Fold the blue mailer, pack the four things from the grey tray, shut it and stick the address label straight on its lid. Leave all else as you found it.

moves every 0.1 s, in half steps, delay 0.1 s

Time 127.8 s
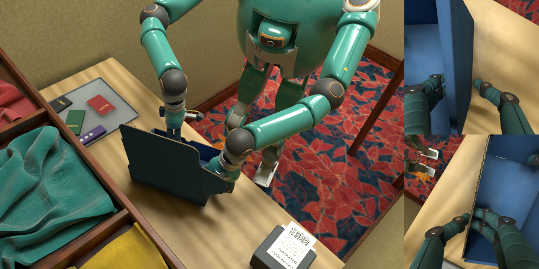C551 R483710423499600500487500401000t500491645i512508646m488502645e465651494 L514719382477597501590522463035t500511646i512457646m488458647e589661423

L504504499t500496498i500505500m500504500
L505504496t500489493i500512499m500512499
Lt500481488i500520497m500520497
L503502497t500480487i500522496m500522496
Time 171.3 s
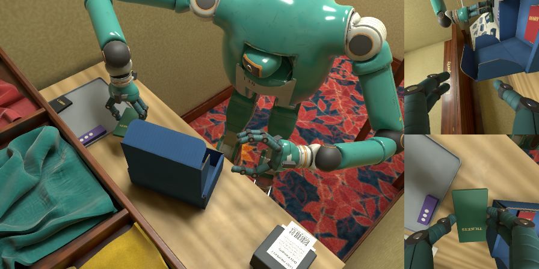C551 R448698431499600493597499477052t500465645i512534647m488533647e425628507 L529673381401489495491595469078t500548645i512453647m488452647e650701418

R594492446501510498500
R589496443500508497500
R586500437498508499500
R582506432500508500500
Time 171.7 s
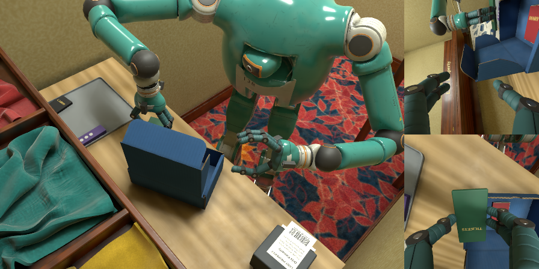C551 R469697419500600493595498470052t500465645i512534647m488533647e426639487 L529673381401489495491595469078t500548645i512453647m488452647e650701417

R577510426500508500500
R569510420500508500500
R554508433
R526504467
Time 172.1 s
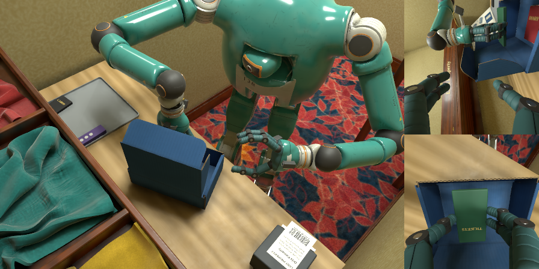C551 R485699402499600494593499465052t500465645i512534647m488533647e435648463 L529673381401489494491595469078t500548645i512453647m488452647e650701417

hold
R499500502
hold
R500510500
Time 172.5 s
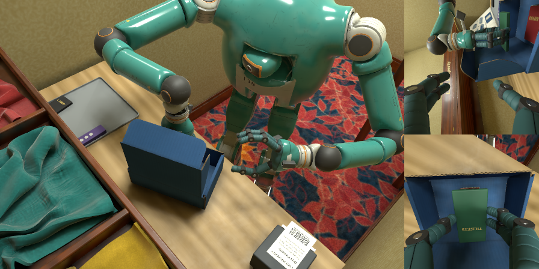C551 R486699400499600493593499464052t500465645i512534647m488533647e438649458 L529673381401489495491594469078t500548645i512453647m488452647e650701417

R500532500
R500548500
R498554499
R498554499
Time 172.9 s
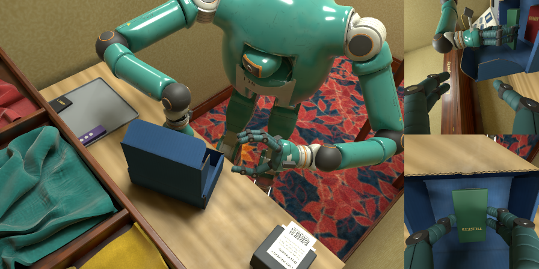C551 R486706400499600494594499465052t500465645i512534647m488533647e438652459 L529673381401489495491595469078t500548645i512453647m488452647e650701417

R500552500
R500542500
R500522500
hold
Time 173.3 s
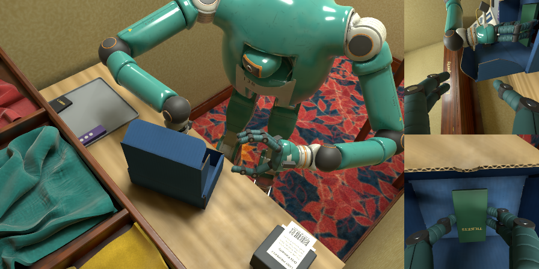C551 R486716400499600494594499465052t500465645i512534647m488533647e438657460 L529673381401489495491595469078t500548645i512453647m488452647e650701417

hold
R500500500499502502500
R500504500
R500508500500500500500
R500510500
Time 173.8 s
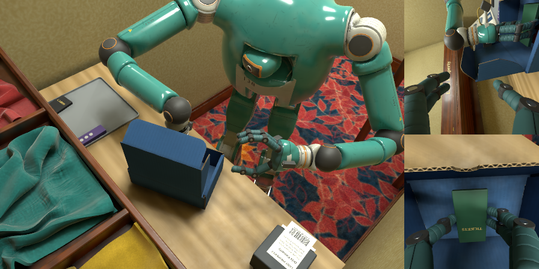C551 R486717400498600493593499464052t500465645i512534647m488533647e439658460 L529673381401489495491594469078t500548645i512453647m488452647e650701417

R500512500
R500512500
R500512500
R500500500
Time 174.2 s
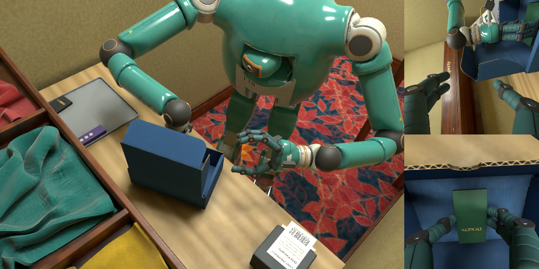C551 R486719400498600493593499464052t500465645i512534646m488533647e439659460 L529673381401489495491594469078t500548645i512453647m488452647e650701417

hold
hold
hold
hold
hold
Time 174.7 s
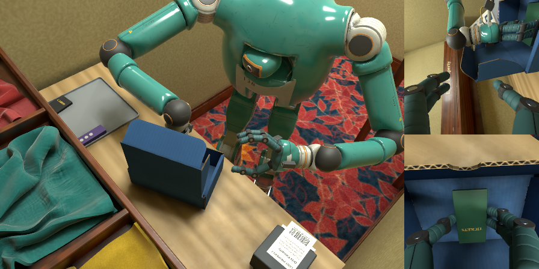C551 R486719400498600493593499464053t500464645i512534647m488534647e439659460 L529673381401489495491594469078t500548645i512453647m488452647e650701417

Rt500520495i500485497m500484497
Rt500505500i500496500m500496500
Rt500499500i500501500m500501500
Rt500498500i500502500m500502500
Rt500497500i500503500m500503500
Rt500495500i500505500m500506500
Rt500493500i500507500m500508500
Rt500496500m500506500
Rt500498500
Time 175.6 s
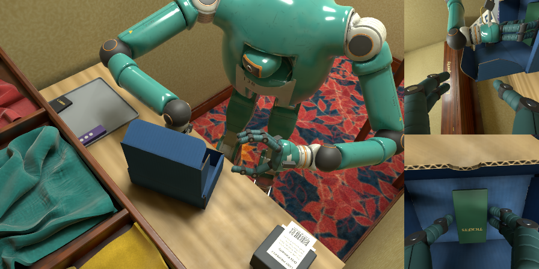C551 R486719400498600493593499464067t500457646i512541647m488541647e439659460 L529673381401489495491595469078t500548645i512453647m488452647e650701417

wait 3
R500498500
R500496500
R500494500
hold
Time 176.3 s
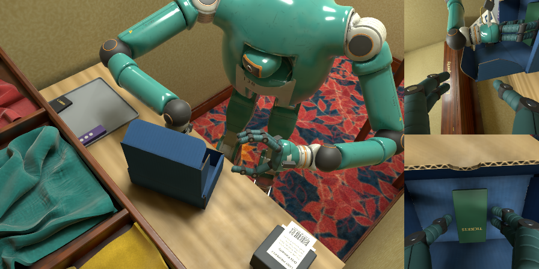C551 R486719400498600493593499464070t500456646i512543647m488543647e439659460 L529673381401489495491595469078t500548645i512453647m488452647e650701417

hold
hold
R500472500t500494500i500506500m500506500
R500440500t500486500i500514500m500514500
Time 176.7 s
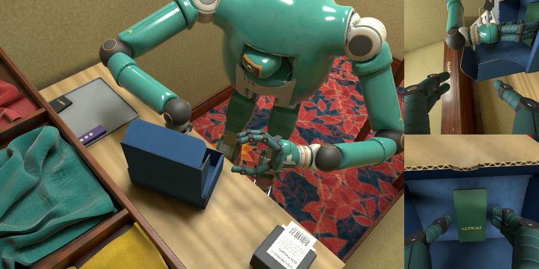C551 R486718400498600493593499464070t500456646i512543647m488543647e439659460 L529673381401489495491595469078t500548645i512453647m488452647e650701417

R497412500t500479500i500521500m500522500
R492406507501504498500t500482500i500519500m500519500
R466436534501520498500m500511499
R438474564500538500500t500495499m500504499
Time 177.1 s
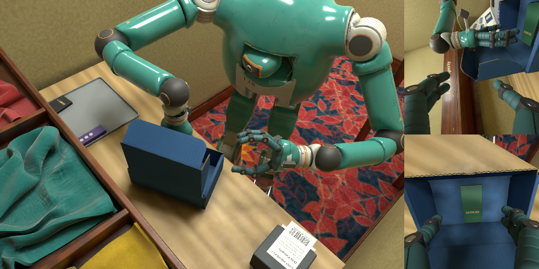C551 R485699401499600493592498461112t500435646i512564647m488564647e437651460 L529673381401489495491594469078t500548645i512453647m488452647e650701417

R422496576500546500500t500498500
R417498575501548498500
R415500571503550500500
R414502565503548500500e477450599
